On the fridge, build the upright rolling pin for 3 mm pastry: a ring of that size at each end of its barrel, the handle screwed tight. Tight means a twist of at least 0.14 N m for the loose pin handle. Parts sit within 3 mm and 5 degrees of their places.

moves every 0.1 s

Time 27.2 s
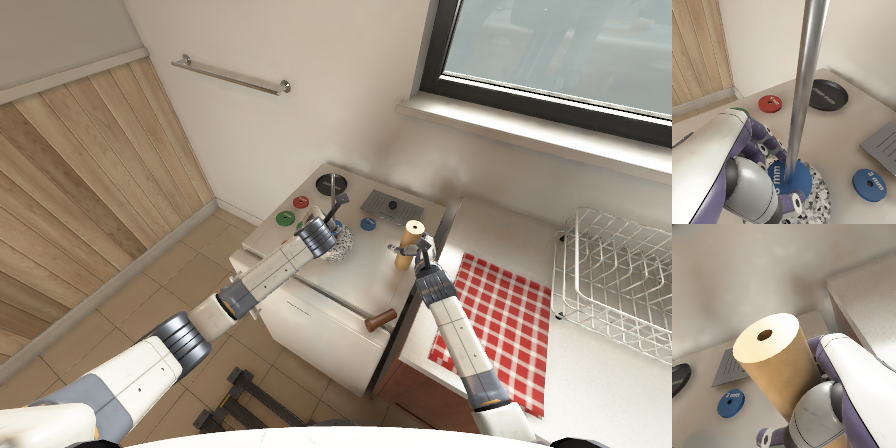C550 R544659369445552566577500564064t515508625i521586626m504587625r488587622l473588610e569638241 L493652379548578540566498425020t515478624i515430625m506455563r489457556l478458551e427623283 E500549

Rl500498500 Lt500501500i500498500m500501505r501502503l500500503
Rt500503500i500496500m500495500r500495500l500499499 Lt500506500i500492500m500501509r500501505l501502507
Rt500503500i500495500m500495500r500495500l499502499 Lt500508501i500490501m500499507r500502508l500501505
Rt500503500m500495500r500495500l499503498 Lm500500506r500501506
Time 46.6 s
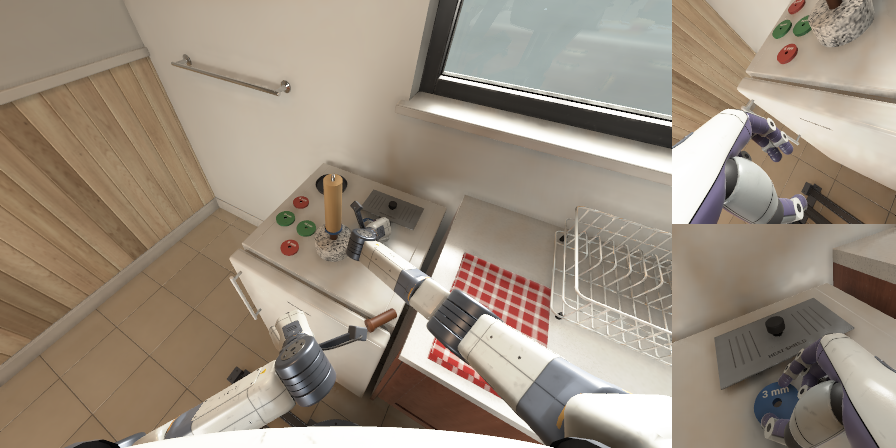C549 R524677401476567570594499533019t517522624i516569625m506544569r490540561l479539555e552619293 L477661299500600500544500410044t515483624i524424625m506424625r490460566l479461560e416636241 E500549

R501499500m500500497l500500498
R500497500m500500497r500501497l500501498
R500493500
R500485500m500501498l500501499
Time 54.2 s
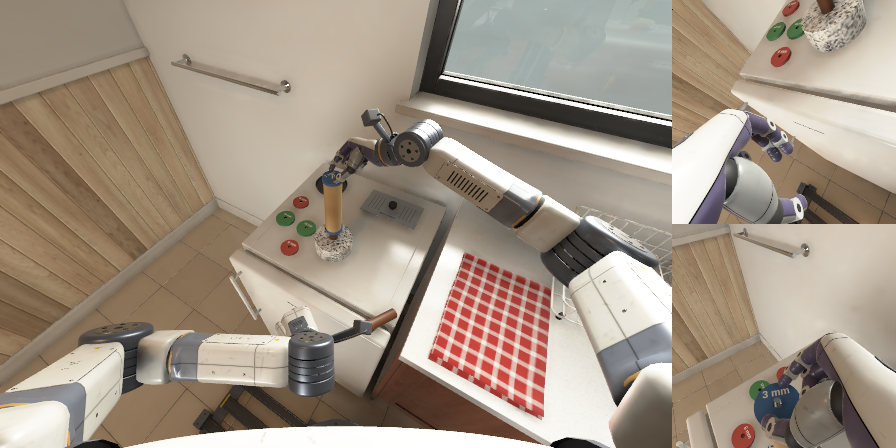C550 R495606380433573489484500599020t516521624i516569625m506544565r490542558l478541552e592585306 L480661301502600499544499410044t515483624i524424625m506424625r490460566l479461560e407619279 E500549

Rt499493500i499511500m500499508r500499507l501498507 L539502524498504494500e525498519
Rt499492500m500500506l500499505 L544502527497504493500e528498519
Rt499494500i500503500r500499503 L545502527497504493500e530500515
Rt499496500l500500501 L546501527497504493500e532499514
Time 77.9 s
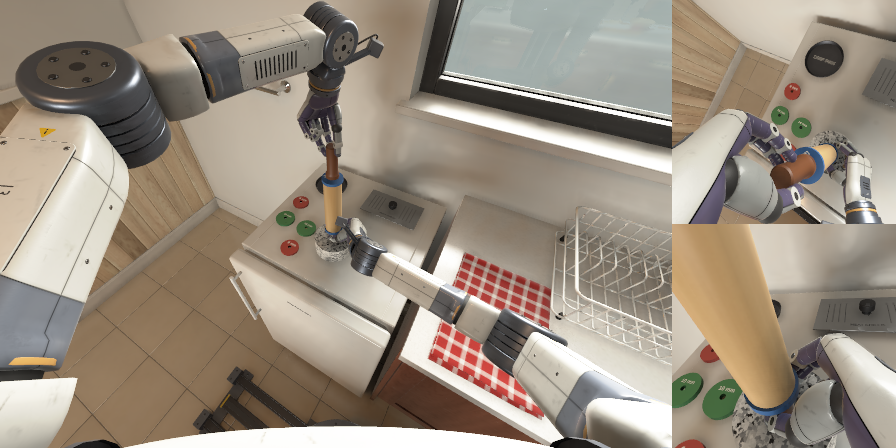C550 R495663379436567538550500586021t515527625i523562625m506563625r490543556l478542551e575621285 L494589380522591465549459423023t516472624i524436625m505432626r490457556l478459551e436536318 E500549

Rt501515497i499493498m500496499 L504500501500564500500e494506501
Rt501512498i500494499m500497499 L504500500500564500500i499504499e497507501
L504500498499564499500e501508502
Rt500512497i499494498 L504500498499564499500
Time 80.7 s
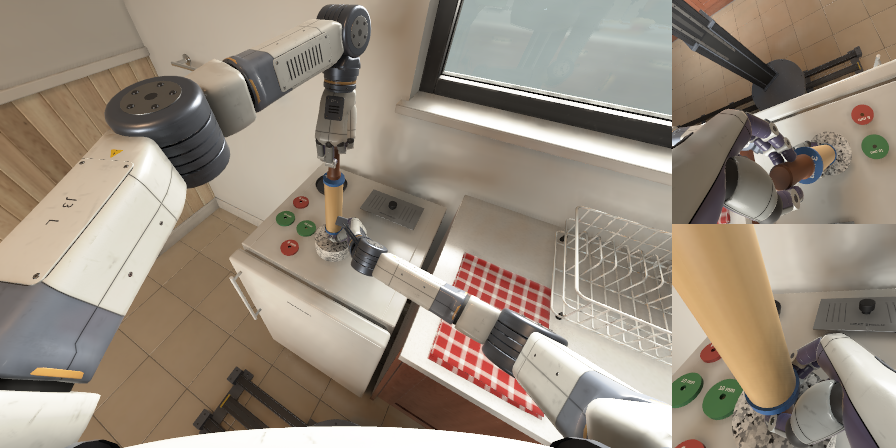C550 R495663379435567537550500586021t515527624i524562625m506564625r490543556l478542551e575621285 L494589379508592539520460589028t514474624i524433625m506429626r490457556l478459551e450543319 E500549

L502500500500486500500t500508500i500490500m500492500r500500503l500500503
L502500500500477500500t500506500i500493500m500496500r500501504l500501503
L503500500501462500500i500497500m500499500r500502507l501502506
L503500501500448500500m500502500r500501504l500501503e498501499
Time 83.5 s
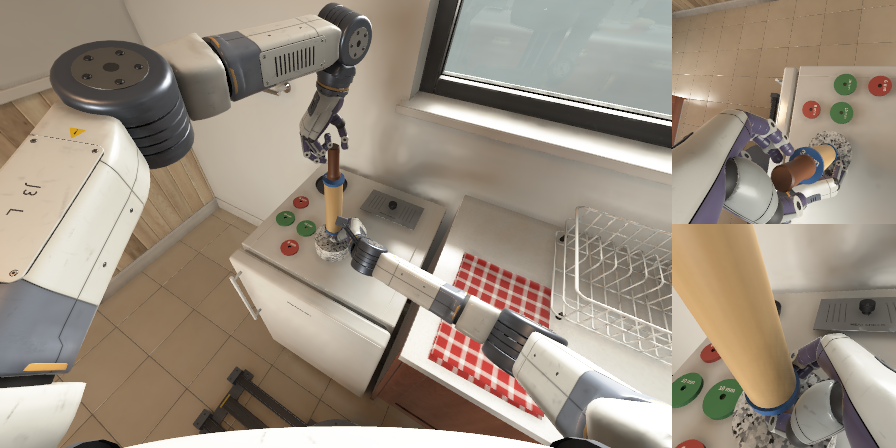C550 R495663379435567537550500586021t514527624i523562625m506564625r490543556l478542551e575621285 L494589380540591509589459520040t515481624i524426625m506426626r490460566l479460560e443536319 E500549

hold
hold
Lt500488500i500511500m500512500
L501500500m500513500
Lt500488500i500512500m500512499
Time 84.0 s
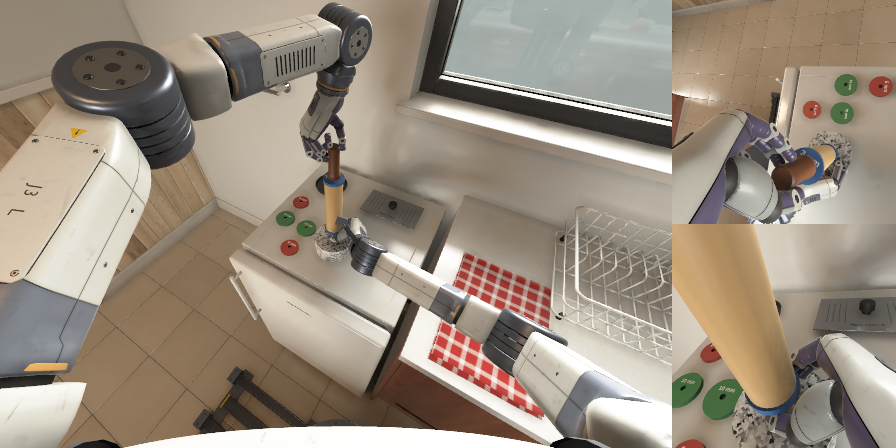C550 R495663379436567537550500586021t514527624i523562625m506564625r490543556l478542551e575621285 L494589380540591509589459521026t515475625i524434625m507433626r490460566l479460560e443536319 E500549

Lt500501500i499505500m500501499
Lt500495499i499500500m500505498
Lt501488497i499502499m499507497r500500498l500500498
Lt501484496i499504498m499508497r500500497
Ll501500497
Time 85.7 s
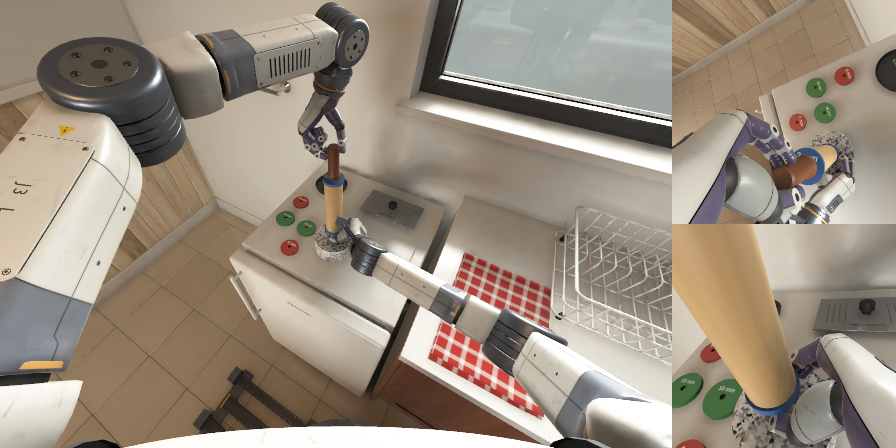C550 R495663379436567537550500586021t515527624i523562625m506564625r490543556l478542551e575621285 L494589380537592485586460469024t517474624i524437625m506433626r490458557l478459552e440535318 E500549

L504500503500564499500m500510497r500498499e484503500
L504500503500564499500e487505501
L504501502500563499500e489506501
L504501501499564499500e493508501
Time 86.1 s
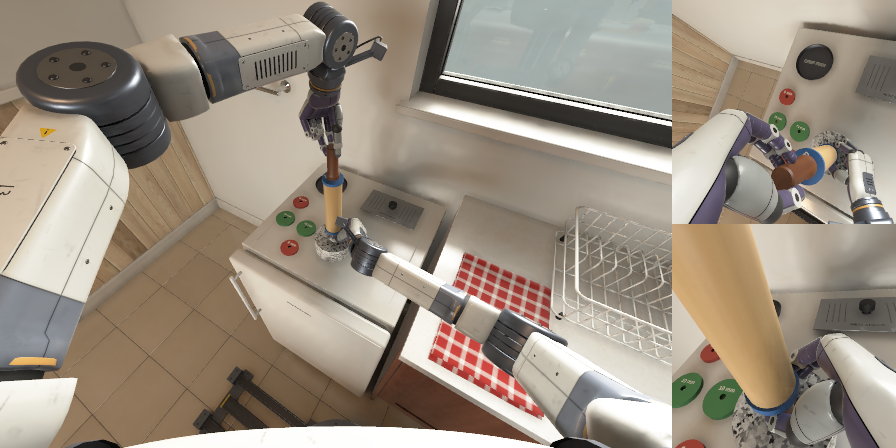C550 R495663379436567537550500586021t515527625i523562625m506563625r490543556l478542551e575621285 L494589380513591462532460414023t516474624i524437625m506433626r490457556l478458551e436536318 E500549

L504501499499564499500e496510502
Rt500514496i499493498 L504501499499563499500e499512502
Rt500516496i499492498 L504501498499563499500e503512502
L503501497499564499500e507511502
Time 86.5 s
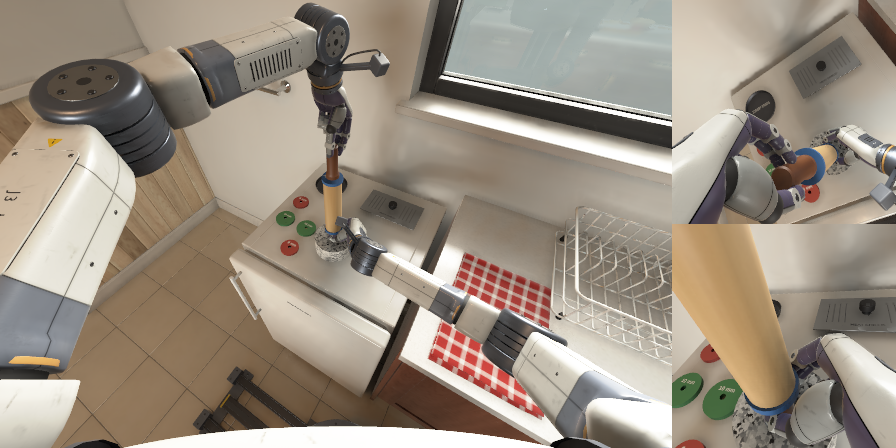C550 R495663379436567538550500586021t515527625i523562625m506563625r490543556l478542551e575621285 L494589380479591465455459421024t516474624i524437625m506433626r490457556l478458551e435540319 E500549

L502501496499564500500
L502501496499564500500t497485496
L501501496499564501500
L500501496499564501500
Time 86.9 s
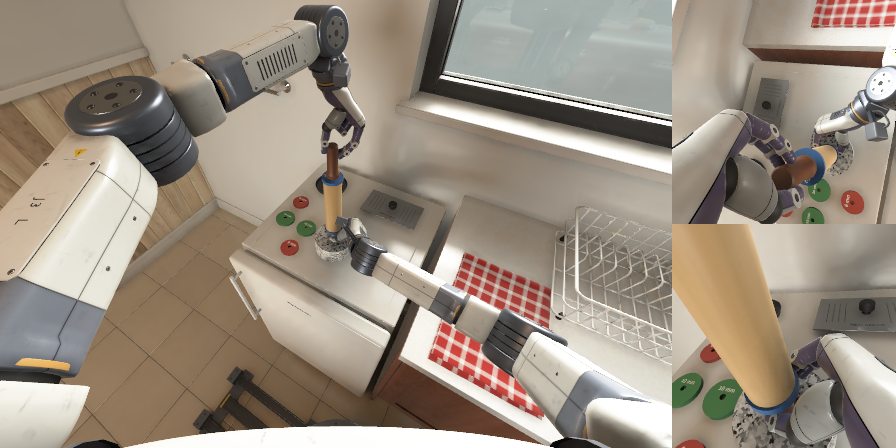C550 R495663379436567538550500586021t515527625i523562626m506563625r490543556l478542551e575621285 L494589380460592493410460484023t515474624i524437625m506433626r490457556l478458551e441544320 E500549

L499501496499564501500e522502498
L498501496499564501500e522499498
L497501497500563501500e519498498
L497501497500564501500
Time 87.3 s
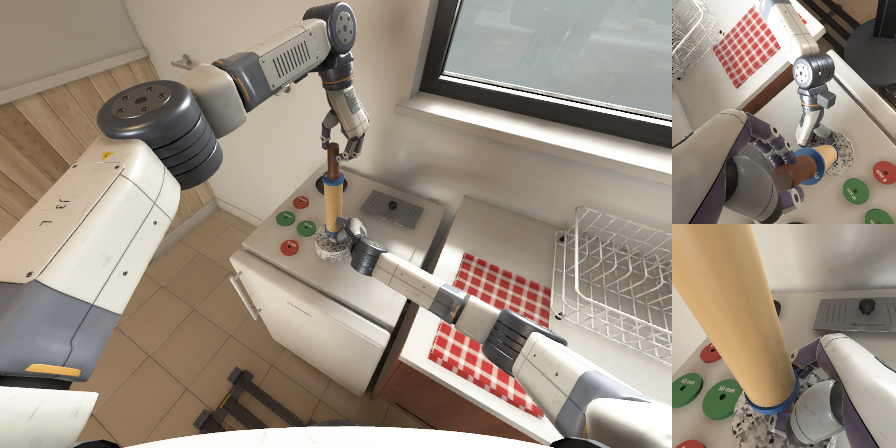C550 R495663380436567538550500586021t515527625i523562626m506563625r490543556l478542551e575621285 L494589379469592526429460558023t515474624i524437625m506433626r490457556l478458551e448545320 E500549

L496501498500564501500
L496501499500564501500
L496501500500558501500e504495499
L497500501501548501500
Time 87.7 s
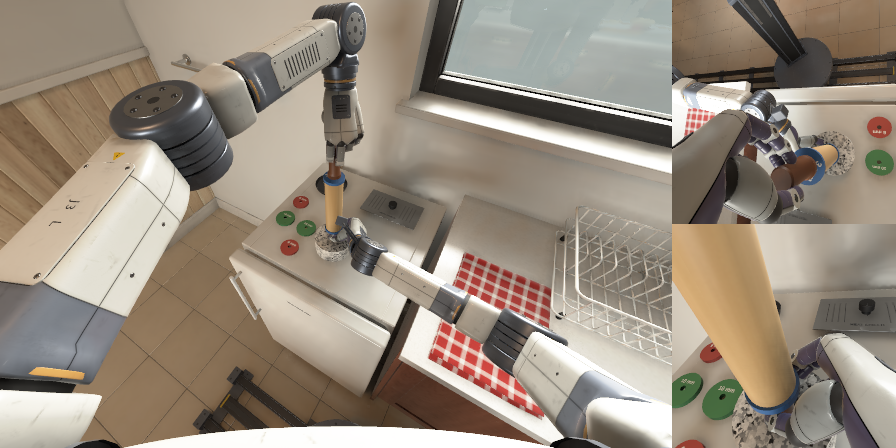C550 R495663380436567538550500586021t515527625i523562626m506563625r490543556l478542551e575621285 L494589379500592540497460592023t515474624i524438625m506433626r490457556l478458551e451544320 E500549

L498500502501532501500
L499500501501516501500
L501500501
hold
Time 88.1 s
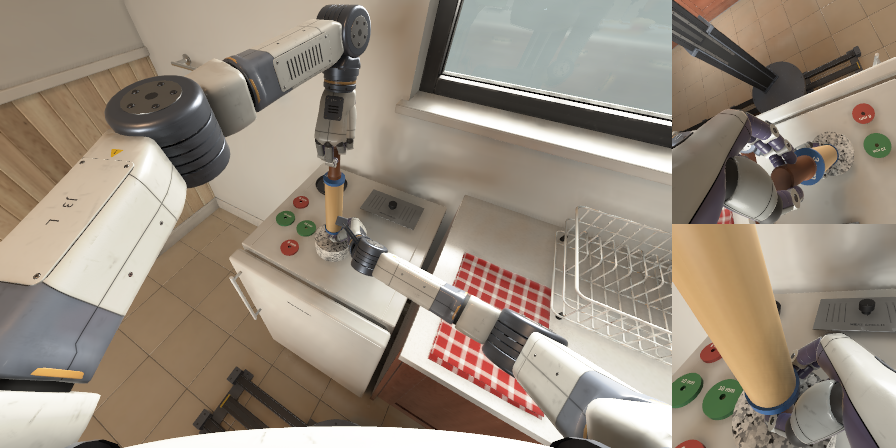C550 R495663379435567538550500586021t515527625i523562626m506563625r490543556l478542551e575621285 L494589379511592538524460589023t515474624i524438625m506433626r490457556l478458551e450543319 E500549

hold
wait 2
L500501501
L500501502
Rt499516496
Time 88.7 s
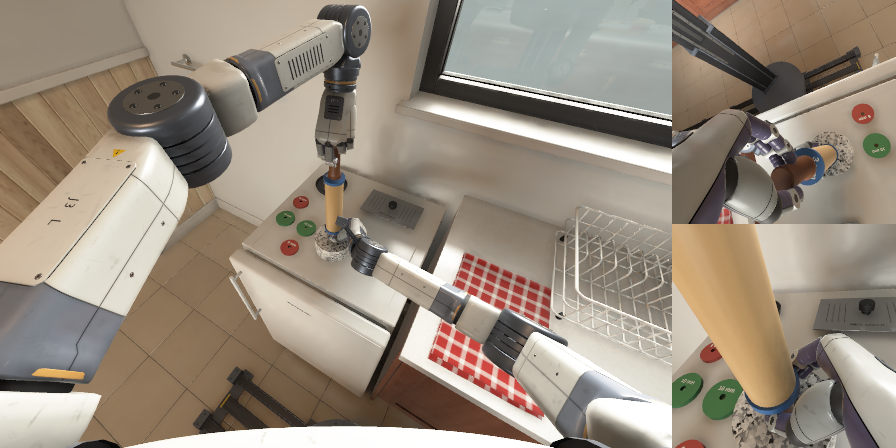C550 R495663380435567538550500586021t515527625i523562626m506563625r490543556l478542551e575621285 L494589379510592538523460589023t515474624i524438625m506433626r490457556l478458551e451543319 E500549

hold
hold
L501501501501499500500t499492498i500502499m500505498
L501501501501498500500t500501500i500501500m500501500
L501501501501496500500t500502500i500498500m500498500
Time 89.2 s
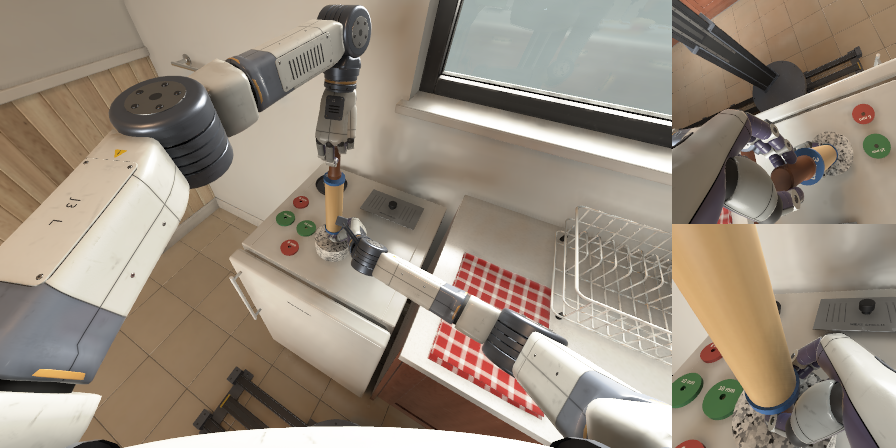C550 R495663380435567537550500586021t515527625i523562626m506564625r490543556l478542551e575621285 L494589379510592538522460589025t515476625i524437625m506433626r490457556l478458551e451543319 E500549

L501500501501493500500t500504500i500495500m500495500
L501500500501486500500t500507500i500489500m500491500r500501502l500501501
L502500500501477500500t500505500i500489501r500504503l500500503
L503500500500461500500i500494501m500497500r500501505l500501503
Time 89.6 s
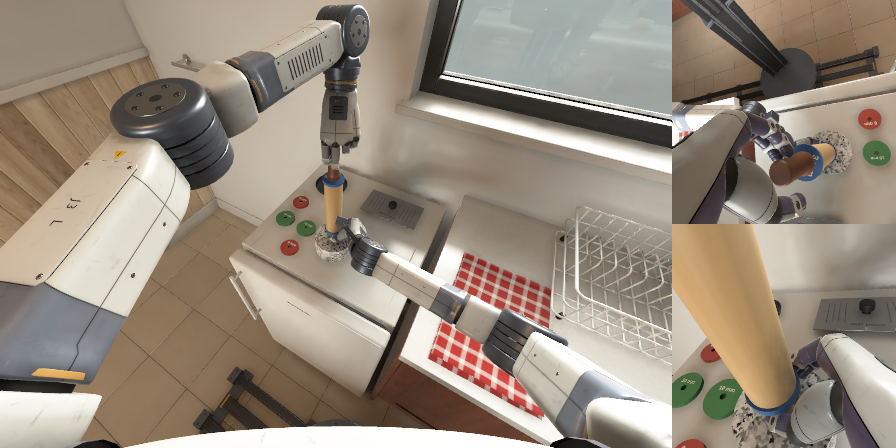C550 R495663379435567537550500586021t514527625i523562626m506564625r490543556l478542551e575621285 L494589380500591541500459591041t514481625i524426625m506425626r490459558l478459553e451544319 E500549

L504500501500447500500t501500500m500500499r500501503l501502506
L504500502500440500500r500499505e497499501
L503500502500438500500t500499500l500500503
L502499503500437500500r500499503l500500502
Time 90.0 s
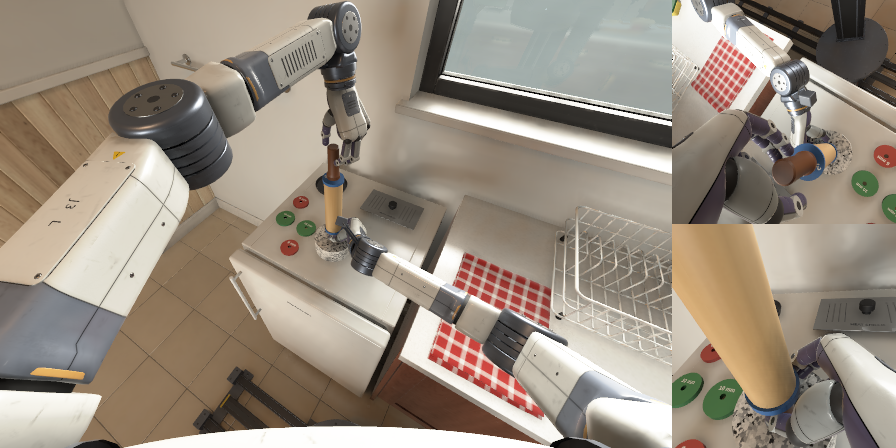C550 R495663379435567537550500586021t514527625i523562626m506564625r490543556l478542551e575621285 L494589380470591528434459563040t515481625i524426626m506425625r490459563l478460558e450544319 E500549

L502500503500436500500r500500502
L502500504500437500500e480498501
R501500500 L501500504501438500500e477495501
L500500504501437500500r500501501e478493501
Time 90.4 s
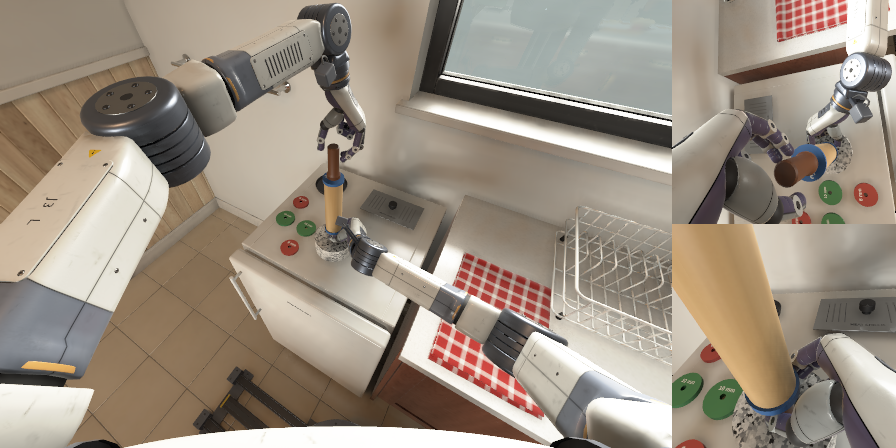C550 R495663379435567537550500586021t514527625i523562626m506564625r490543556l478542551e575621285 L494589380459591496409459491040t515481624i524426626m506425625r490459565l478461559e443544320 E500549

L500500503500437500500
L499500503500437500500
L498500503500437500500
L497500503500437500500e489488498
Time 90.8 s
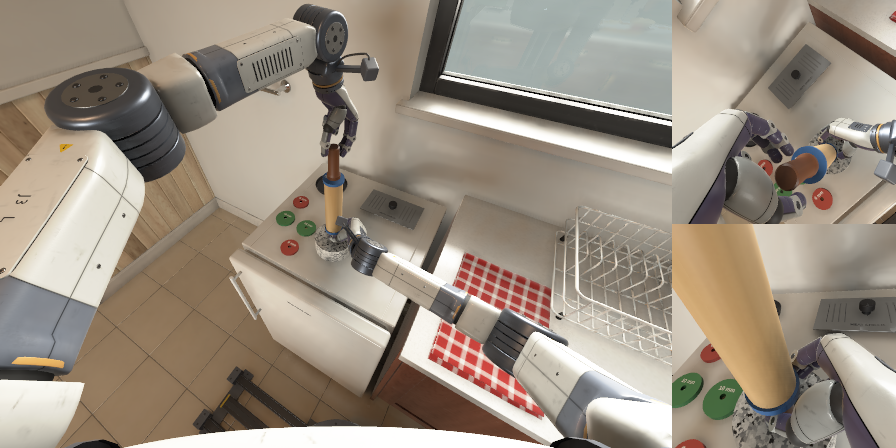C550 R495663379435567537550500586021t514527625i523562626m506564625r490543556l478542551e575621285 L494589380473591469440459432040t515481624i524426626m506425625r490460566l478461559e437542320 E500549

L497500502501437500500
L497499501501437501500
L497500500500438500500
L497500500500437500500e505491498
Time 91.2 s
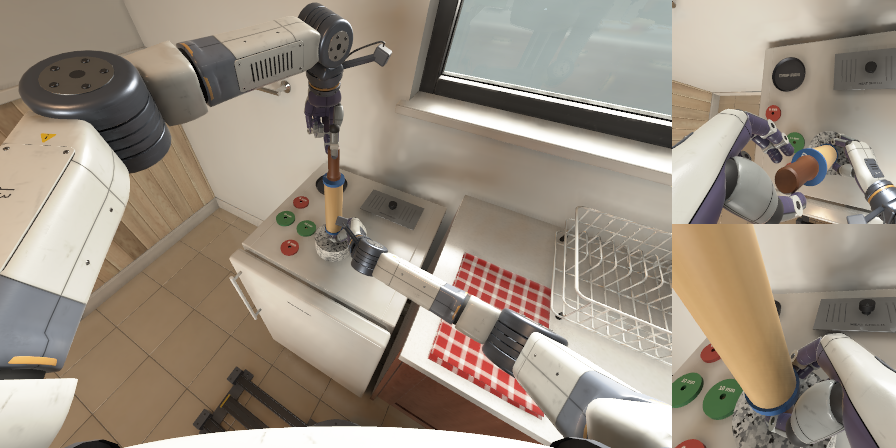C550 R495663379435567537550500586021t514527625i523562626m506564625r490543556l478542551e575621285 L494589380510591460522459411040t515481624i524426626m506425625r490460566l478461559e435538319 E500549

L497501498500437500500
L498499498500437501500
L498500497500438500500e513496500
L499500497500437500500
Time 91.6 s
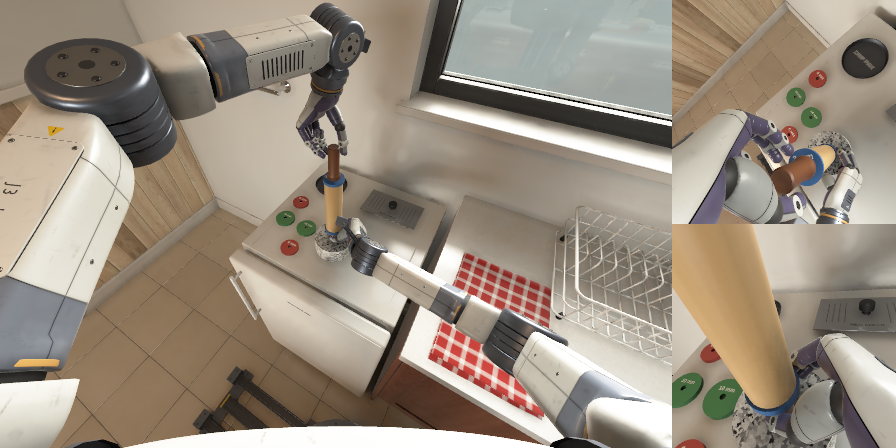C550 R495663379435567537550500586021t514527625i523562626m506564625r490543556l478542551e575621285 L494589380536591482581459459040t515481624i524426626m506425625r490460566l478461559e438535319 E500549

L499500497500439500500
L501500496499448501500
L500500498499459501500e513502499
L501501498500476500500
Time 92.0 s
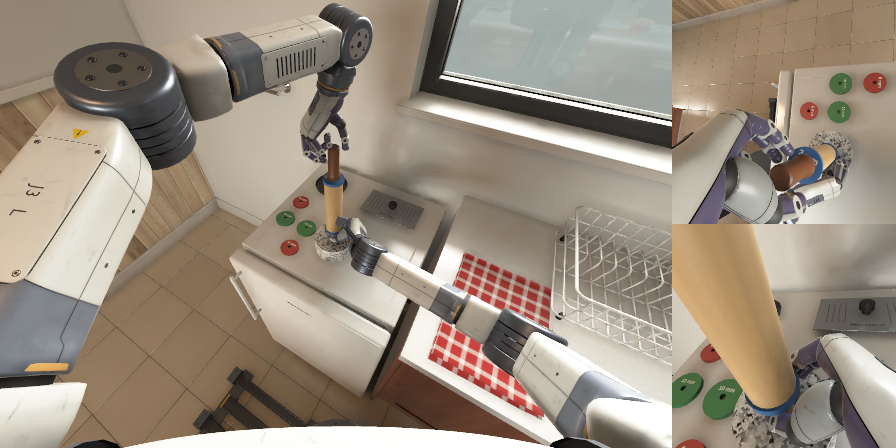C550 R495663379435567537550500586021t514527625i523562626m506564625r490543556l478542551e575621285 L494589380540592505591460513040t515481624i524426626m506425625r490460566l478461559e444536319 E500549

L500500500
L500500500500499500500
hold
hold
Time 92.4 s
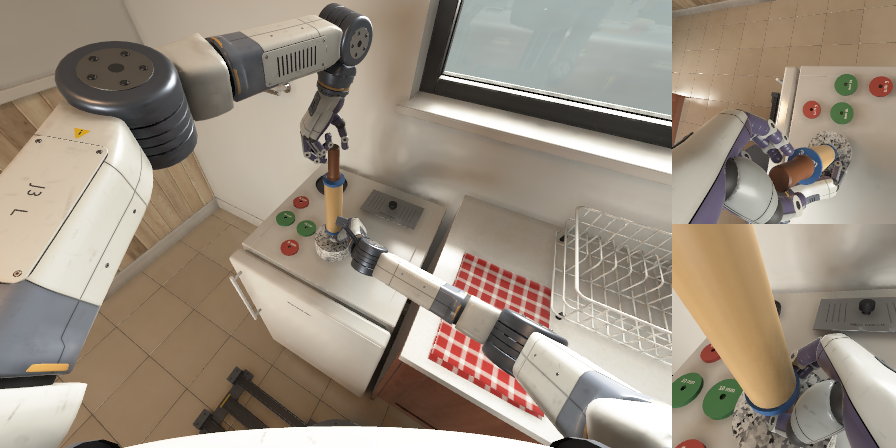C550 R495663379436567537550500586021t514527625i523562626m506564625r490543556l478542551e575621285 L494589380539591509589459521040t515481624i524426626m506425625r490460566l478461559e444536319 E500549

L500500499t500488500i500513500m500511500
hold
Lt500488500i500507499m500512500
L500500499t500498499i500502499m500501499
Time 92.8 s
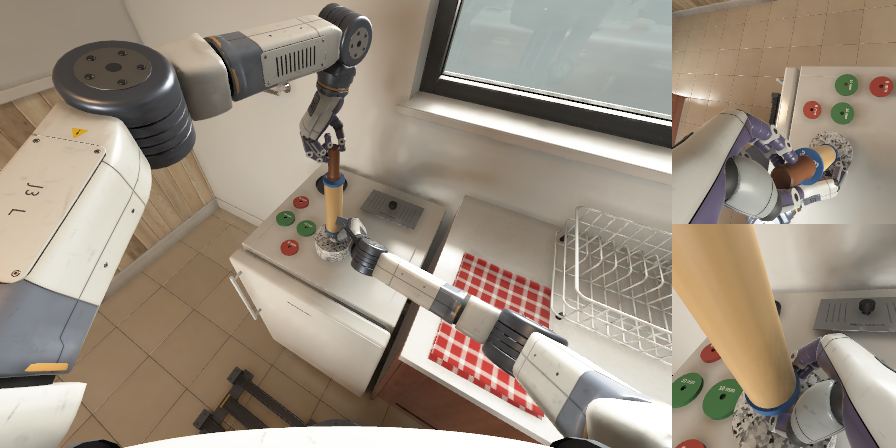C550 R495663379435567537550500586021t514527625i523562626m506564625r490543556l478542551e575621285 L493589380539591509589460521025t515474625i524436626m506432626r490460566l478461559e444536319 E500549

Lt501492497i499503499m500503498r500500499l501500499
Lt501486496i499506499m500506497r500500497l501500497
Lt501487497
L500500501500501500500t501490498i499504499m500506498r500500497
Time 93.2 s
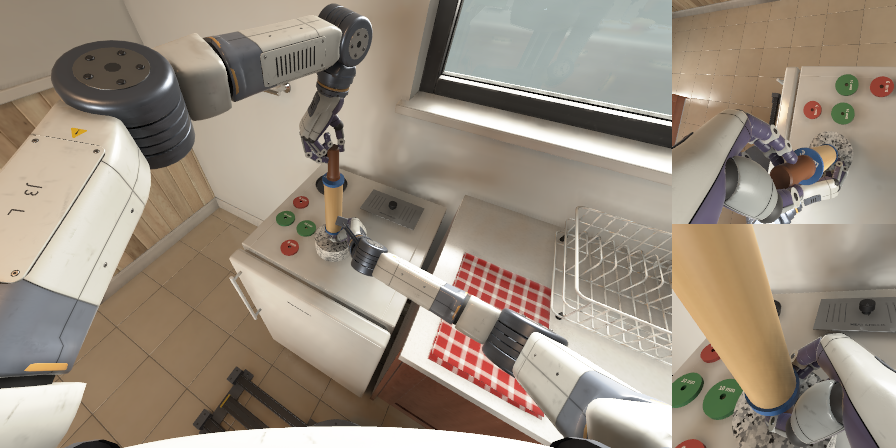C550 R495663379435567537550500586021t514527625i523562626m506564625r490543556l478542551e575621285 L493589379539592509589460520023t515472624i524437626m506432626r490460563l479461557e443536319 E500549

L501500501500509500500r500500497l501500498
L501500502500521500500l501499498
L501500503500539499500r500500497l500500498
L501500504500554499500t500488497i499505499m500507498r500500497l500500498e484497499
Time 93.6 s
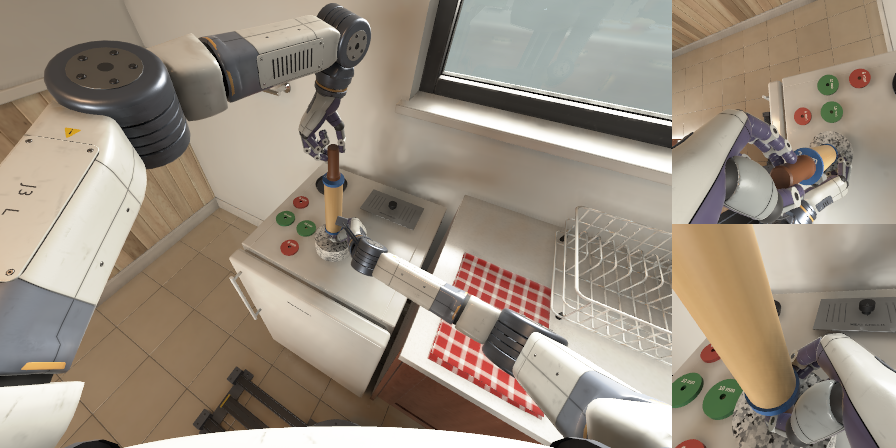C550 R495663379435567537550500586021t514527625i523562626m506564625r490543556l478542551e575621285 L494589380540592498592460496023t516473625i523437626m506432625r490460560l479460554e442536319 E500549

L501501504500562499500t499490497i500504499m500506498l500500498e484497500
L502500503500564500500r500499498l500499498e484499499
L503500502500564499500t499489497
L504500502500563499500t499487497i499505499m500507498r499499499l500499499
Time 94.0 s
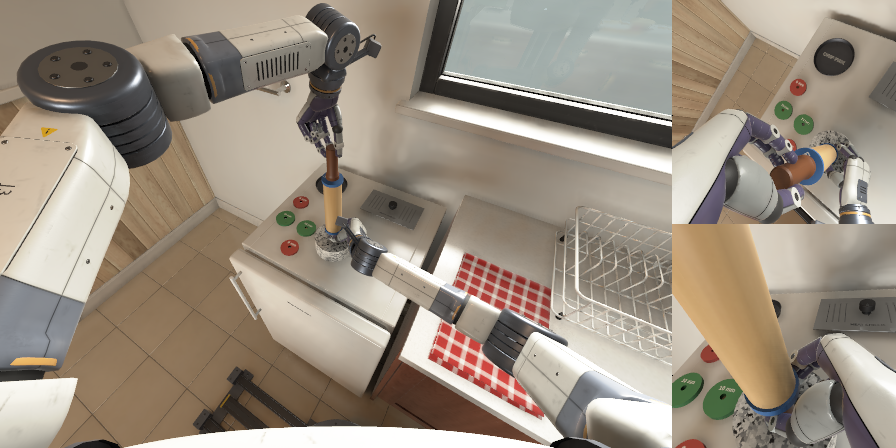C550 R495663379435567537550500586021t514527625i523562626m506563625r490543556l478542551e575621285 L494589380521591465549459423023t516473624i524437625m506432625r491459558l479460552e436536319 E500549

L504500502500564499500t499486496i499505498m500507497r499499499l500499499e491507501
L504500501500564500500e496506501
L504500499499563500500r500499499l500499499e499508501
L504500498499563500500r500499499e503511502
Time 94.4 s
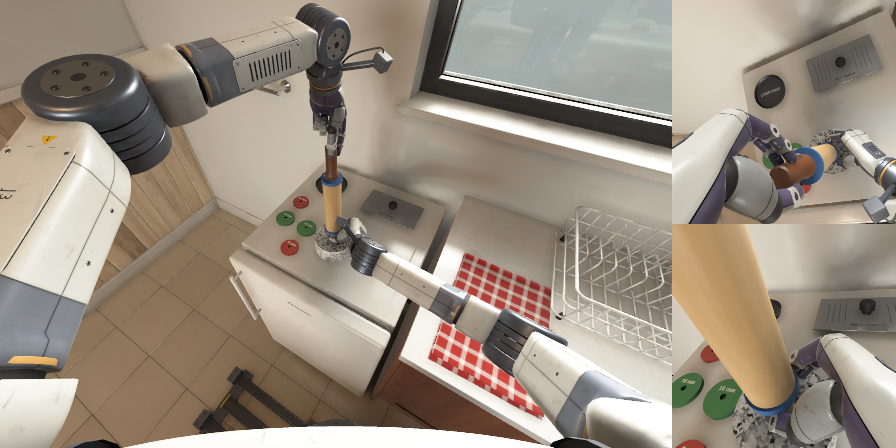C550 R495663379436567537550500586021t514527625i523562626m506563625r490543556l478542551e575621285 L494589380487591461473459413023t516472624i524437625m506432625r490458556l478458551e434539319 E500549

L504500498499564499500t498489497i499504499m500507498e506511502
L503500497499564499500t498488497i499505499m500508498r500499499e510510502
L503500496499564500500t498489497i499504499m500507498
L502500495500564500500t498491498i499503499m500506498
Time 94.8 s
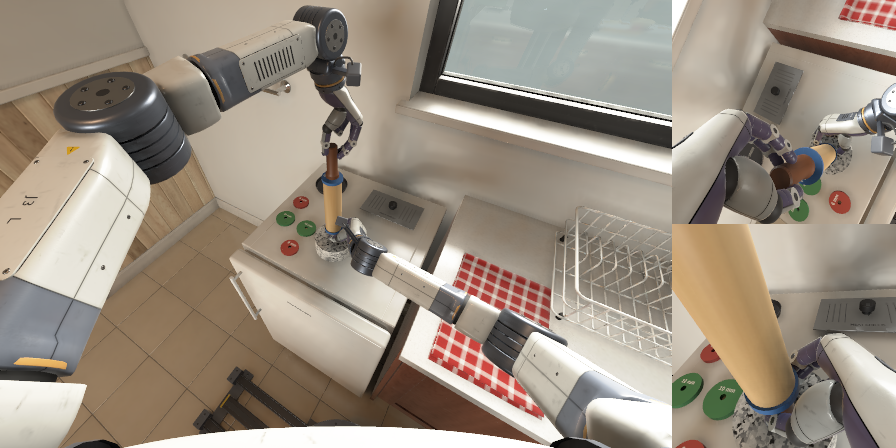C550 R495663379436567537550500586021t514527625i523562626m506564625r490543556l478542551e575621285 L494589380462591484416459464023t515472624i524437625m506432625r490457556l478458551e438543320 E500549

L501500496500564500500t498490497i499504499m500507498
L500500496499564500500t499488497m500508498
L499500496499565501500t499487497i499505499e523500498
L499500496500564501500t499487496e520498498
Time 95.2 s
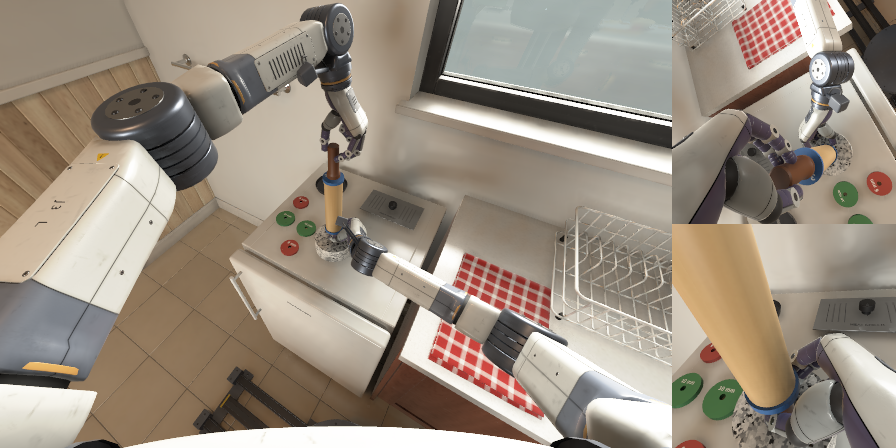C550 R495663379435567537550500586021t515527625i523562626m506563625r490543556l478542551e575621285 L494590379464591518419460542023t515472624i524437625m506432625r490457556l478458551e445545320 E500549

L497500497500564500500m500508497e517497498
L497501498500563500500
L496500499500564501500
L496500499500562501500
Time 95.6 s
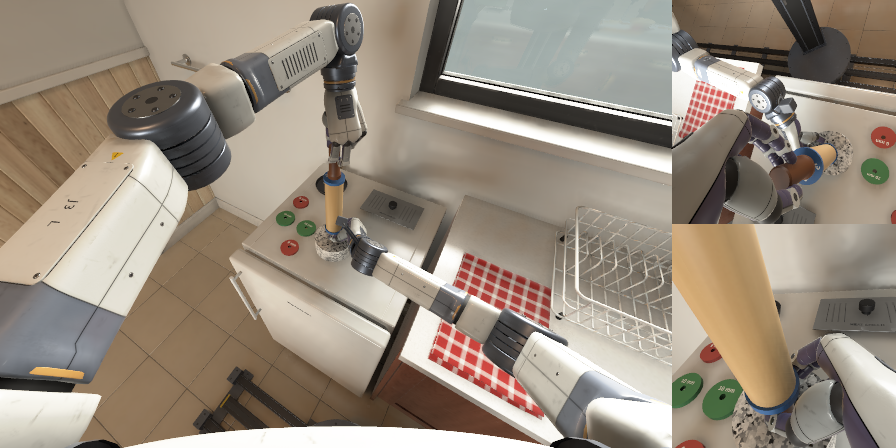C550 R495663379435567537550500586021t515527625i523562626m506563625r490543556l478542551e575621285 L494589379491592539479460589023t515472624i523437625m506432625r490457556l478458551e450545320 E500549

L497500499500554501500
L498500500501541500500e497495501
L499500501501524500500t499489497i500504499m500507498
Lt499491498i500502499m500506498
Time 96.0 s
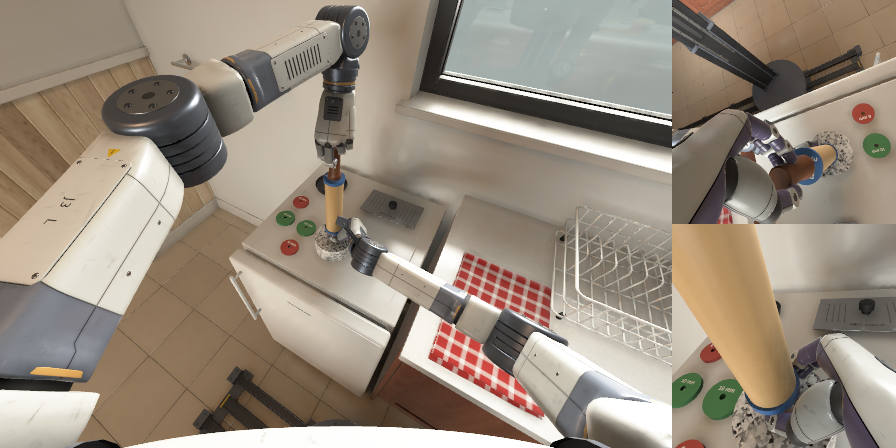C550 R495663379436567538550500586021t515527625i523562626m506564625r490543556l478542551e575621285 L494589379511592539523460589023t514472624i524437625m506432625r490457556l478458551e449543320 E500549

hold
hold
L501500500500499501500t500495499i500501500m500503499
L501500500500498501500t500499500i500500501m500500501
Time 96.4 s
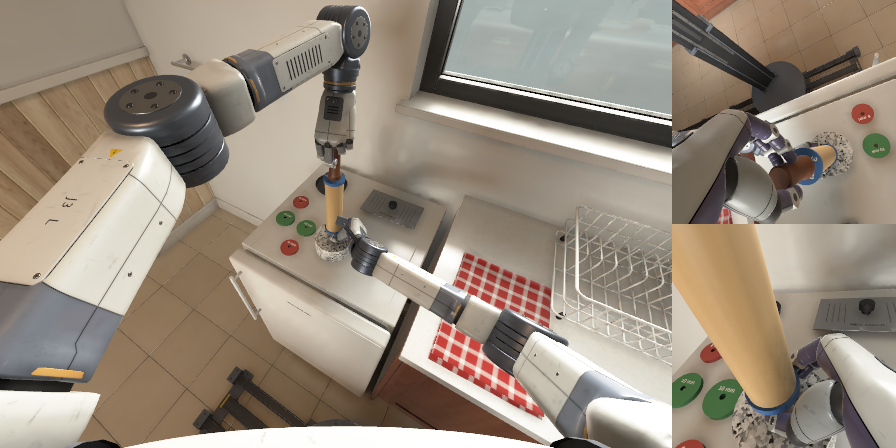C550 R495663379435567537550500586021t514527625i523562626m506564625r490543556l478542551e575621285 L494589379510592538523460589023t514473624i524437625m506432625r490457556l478458551e450543319 E500549

L501500500501496500500t500502500i500498500m500498500
L500500501501492500500t500504500i500496500m500496500
L500500500500485500500t500508500i500489500m500492500r500501502l500501501
L502500500500477500500i500490500r500502506l501503503
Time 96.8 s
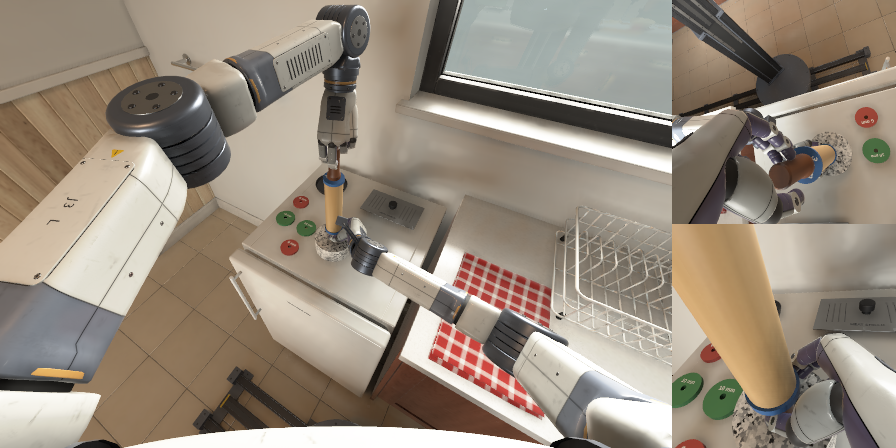C550 R495663379435567537550500586021t514527625i523562626m506564625r490543556l478542551e575621285 L494589379504592540510460591036t514478624i524429626m506425625r490458557l478459551e450544319 E500549

L504500500500462500500t500504500i500494500m500498500r500501504l500501504
L504500501500448500500r500501503l500501503
L504500501500439500500t501500500r500501505l500501505e494501501
L503500502501437500500e488499502
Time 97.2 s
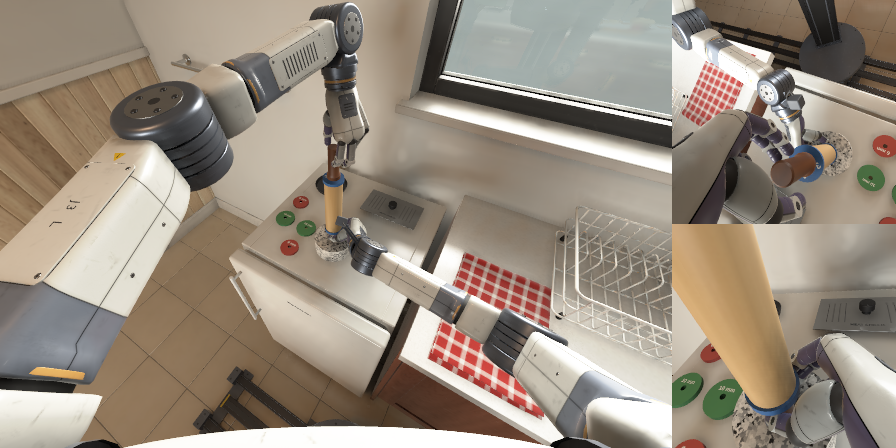C550 R495663379435567537550500586021t514527625i523562626m506564625r490543556l478542551e575621285 L494589379480592535457460581041t514481624i524426626m506425625r490460562l478461555e450545320 E500549

L502500503501438500500r500500504l501500504
L502501503500437500500l501500502
L502500504500437500500r500500501e481498501
L502500504500437500500e481495501
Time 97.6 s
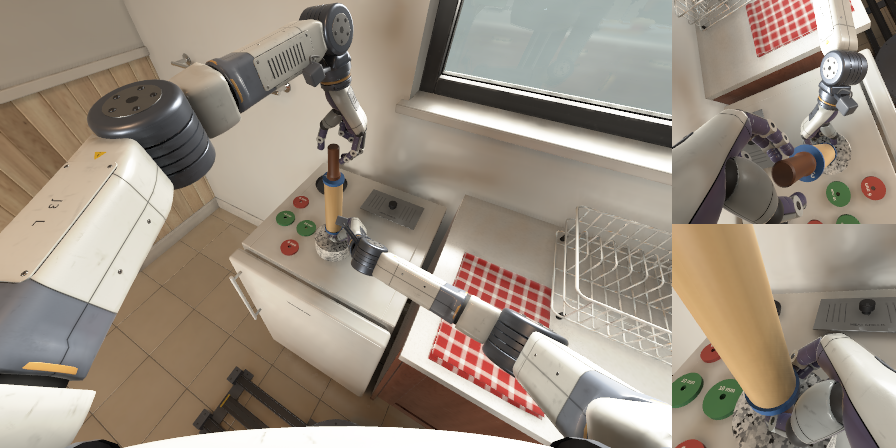C550 R495662379435567537550500586021t514527625i523562626m506564625r490543556l478542551e575621285 L494589379460591508411459521040t515481624i524426626m506425625r490460566l479461559e445545320 E500549

L500499504501437500500e478493500
L499500503501437500500e480493500
L498500503500437500500
L498500503500437500500
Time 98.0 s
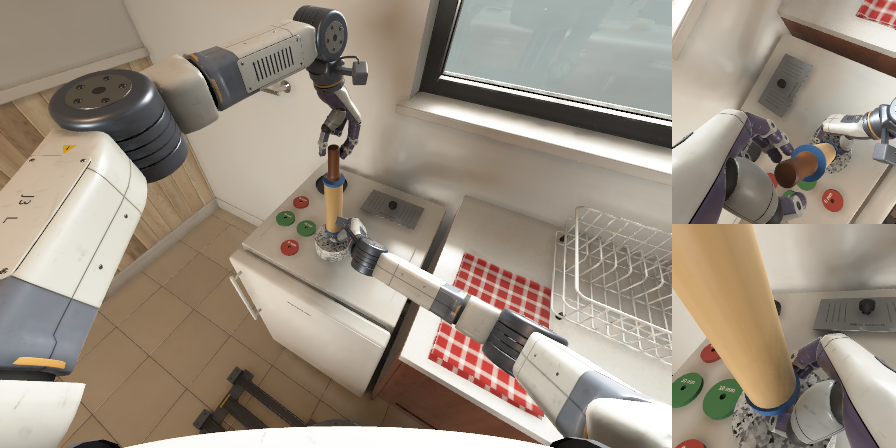C550 R495663379435567537550500586021t514527625i523562626m506564625r490543556l478542551e575621285 L494590380469591472433458439040t515481624i524426626m506425625r490460566l479461560e437542320 E500549

L498500503500437500500e489490497
L498500502501437500500
L497500501501437500500
L496500500500437500500e500490498
